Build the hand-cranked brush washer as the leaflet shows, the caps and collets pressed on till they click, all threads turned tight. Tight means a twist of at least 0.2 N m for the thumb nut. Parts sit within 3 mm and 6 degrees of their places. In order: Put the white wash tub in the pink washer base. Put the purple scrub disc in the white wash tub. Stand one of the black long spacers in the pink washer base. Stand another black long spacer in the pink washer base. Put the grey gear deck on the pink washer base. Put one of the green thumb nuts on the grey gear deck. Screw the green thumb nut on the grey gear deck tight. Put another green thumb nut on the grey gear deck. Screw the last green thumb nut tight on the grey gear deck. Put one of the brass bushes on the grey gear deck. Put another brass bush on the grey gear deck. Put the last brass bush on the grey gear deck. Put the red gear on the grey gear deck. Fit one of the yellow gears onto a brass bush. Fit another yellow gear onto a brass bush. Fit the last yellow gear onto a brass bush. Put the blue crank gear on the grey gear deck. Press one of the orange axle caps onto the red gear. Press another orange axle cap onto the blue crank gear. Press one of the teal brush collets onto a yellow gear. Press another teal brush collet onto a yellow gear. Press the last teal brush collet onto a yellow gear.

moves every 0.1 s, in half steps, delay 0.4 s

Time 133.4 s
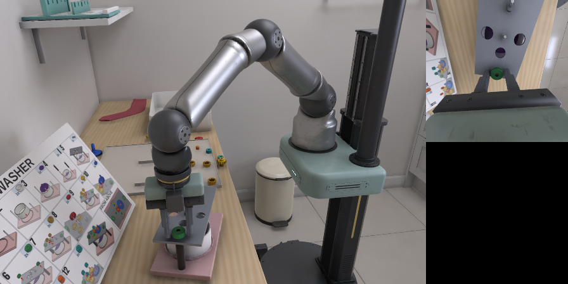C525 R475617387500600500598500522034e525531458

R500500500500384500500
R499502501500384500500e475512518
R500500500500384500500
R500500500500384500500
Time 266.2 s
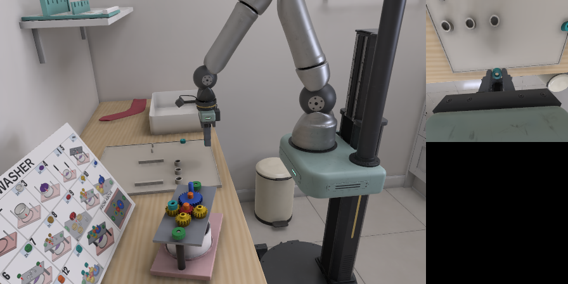C525 R489623507500600501488499599022e548497519

R498474397
R499474395
R499474395e477510475
R498472397
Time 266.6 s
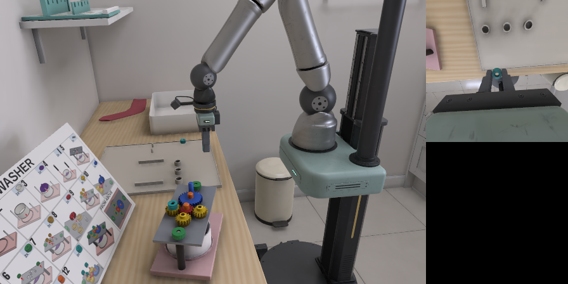C525 R488617484500600501488499599022e548496511

R497472395
R498474394
R498474397
R498474397
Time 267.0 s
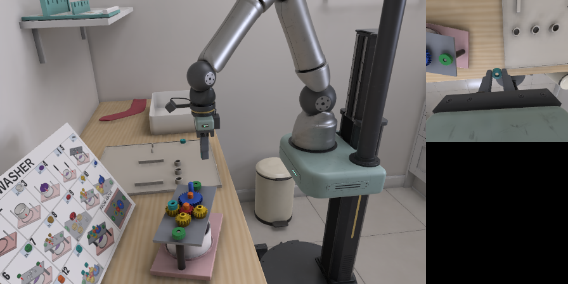C525 R488611460500600501488499599022e545498505

R497474395
R497476395
R498484397
R500500404
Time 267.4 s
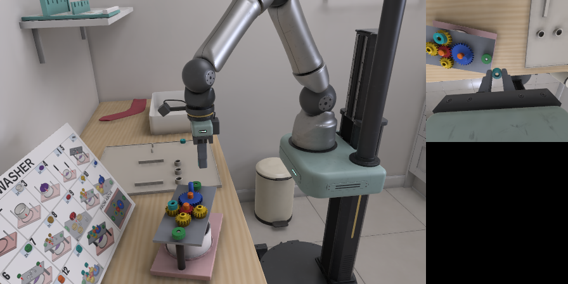C525 R487605437500600500488500599022e539502497

R499530436
R501552473
R498548496
R499534501
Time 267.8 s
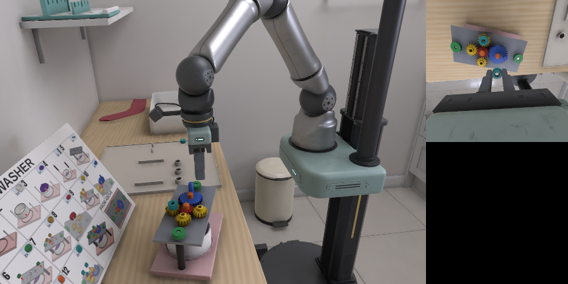C525 R486599413500600500488500599022e532508484

R500518500
hold
hold
hold
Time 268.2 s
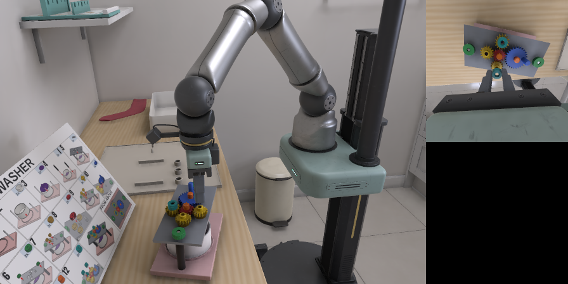C525 R486608405500600500488500599022e528514477

R501504501
R501508501
R500508500
R501508499
R500508500e492506503
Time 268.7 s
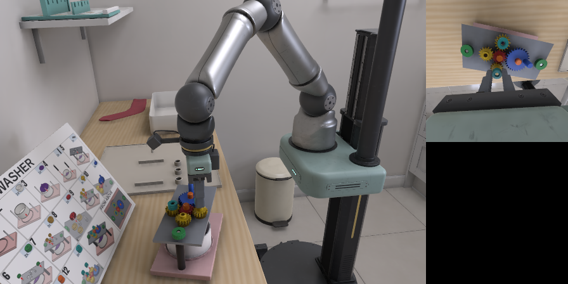C525 R486610405500600500488500599022e527515477

R500508500
R499510501
R500512500
R500512500
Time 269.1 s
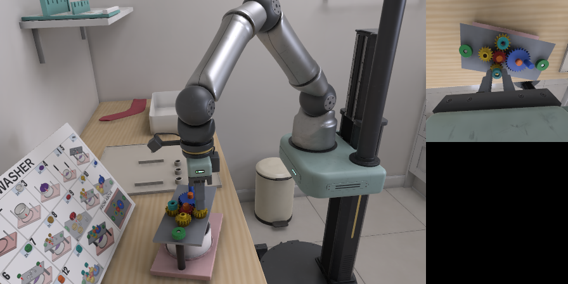C525 R486612405500600500488500599022e527515476

R500512500
R500516500
R500522500
R500526500
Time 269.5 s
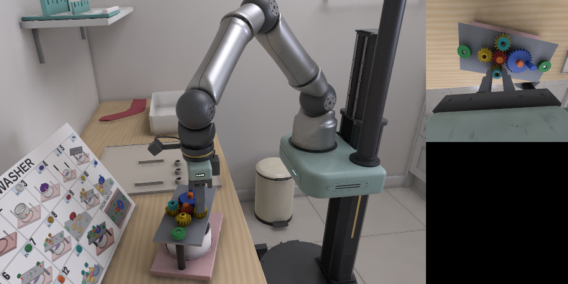C525 R486614405500600500488500599022e526517476

R500528500
R500528500
hold
hold
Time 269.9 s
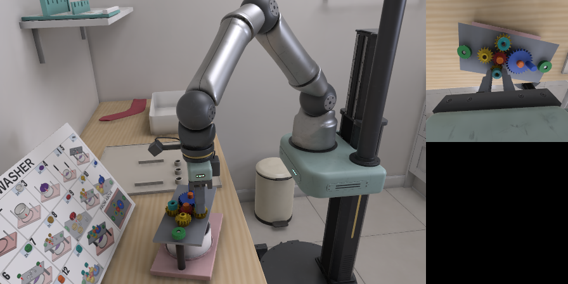C525 R486614405499600500488500599022e526517476

hold
R500510500
R500496500
R501494501
hold
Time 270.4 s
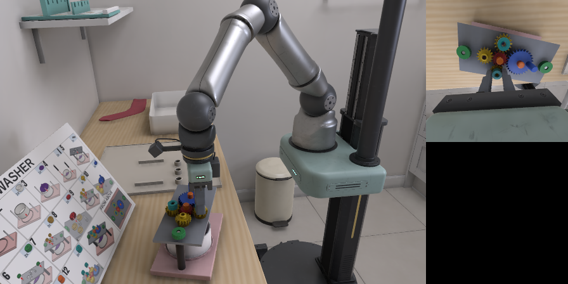C525 R486615405499600500488500599022e525517476

R500498500
hold
hold
hold
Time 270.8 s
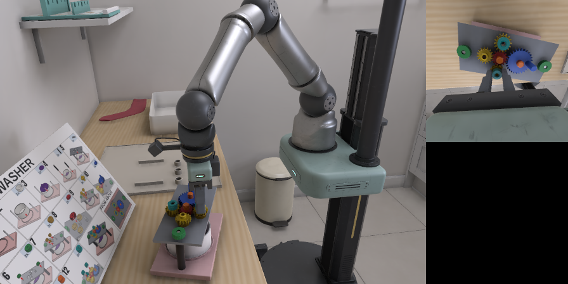C525 R486614405500600500488500599022e526517476

R500504500
R500506500
hold
R500502500
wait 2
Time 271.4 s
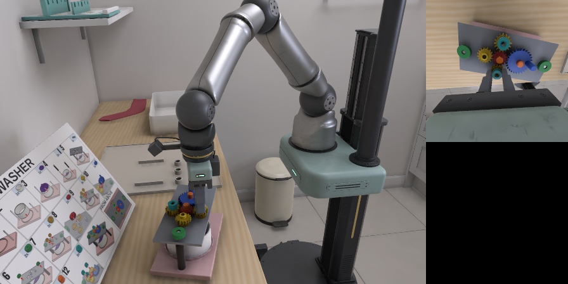C525 R486614405500600500488500599022e526517476

R500500500500500500510
R500500500500500500509
hold
hold
hold
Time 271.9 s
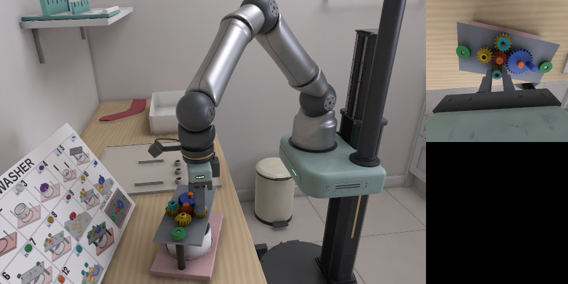C525 R486615405500600500488500599024e526517476

hold
R500472500500498500500
R499444504500496500508
R495434526500486500500
R490442551500474500500
R487468578500470500500
R485496598500470500500
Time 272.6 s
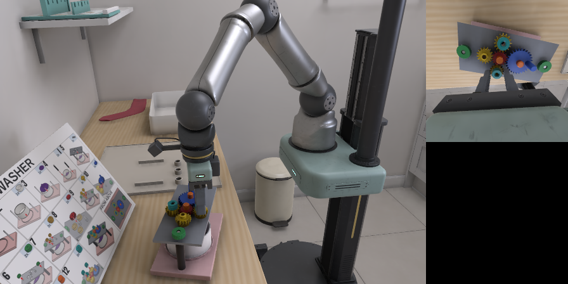C525 R486613405500600500488500599031e526516477

R482510607501470499500
R484514608501470499500
R484516605500470500500e512482560
R482518607500470500500
